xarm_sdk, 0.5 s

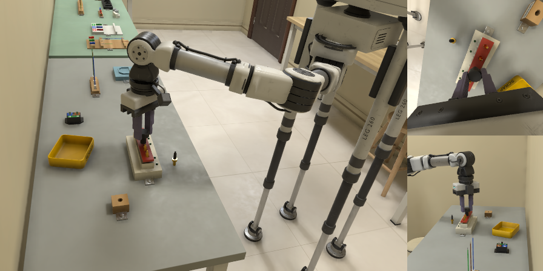R 830 -138 91, 0 1 -100, 97 24 0, 28. Camera 1245 510 590, -59 -60 -54, -76 64 11
arm.set_servo_cartesian([830.3, -138.3, 90.6, 179.8, -0.5, 104.1])
arm.set_gripper_position(219)

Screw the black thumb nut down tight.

arm.set_servo_cartesian([830.6, -137.3, 91.6, 180.5, 0.0, 37.6])
arm.set_gripper_position(2)
